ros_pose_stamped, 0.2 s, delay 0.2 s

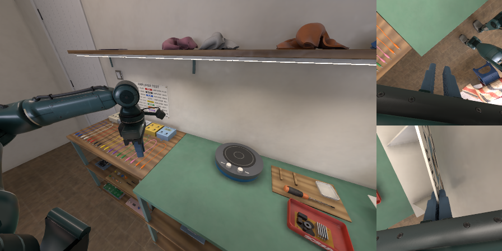R 483 -629 332, -9 -49 -86, -13 -85 50, 3. L 370 310 338, -1 1 -100, -87 -50 0, 16. Base. Camera 114 32 647, 80 30 -51, 35 -94 0
right_pose: {position: {x: 0.4831, y: -0.6287, z: 0.3316}, orientation: {x: 0.963, y: -0.075, z: -0.026, w: 0.259}}
right_gripper: {position: 0.0027}
left_pose: {position: {x: 0.3699, y: 0.3097, z: 0.3380}, orientation: {x: -0.866, y: 0.500, z: 0.006, w: 0.001}}
left_gripper: {position: 0.0160}
base: {forward: 0.0000, left: 0.0000, turn_left: 0.000}

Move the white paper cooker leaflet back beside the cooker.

right_pose: {position: {x: 0.4827, y: -0.6286, z: 0.3344}, orientation: {x: 0.961, y: -0.076, z: -0.023, w: 0.263}}
right_gripper: {position: 0.0001}
left_pose: {position: {x: 0.3698, y: 0.3099, z: 0.3379}, orientation: {x: -0.866, y: 0.500, z: 0.006, w: 0.001}}
base: {forward: 0.0000, left: 0.0002, turn_left: 0.000}
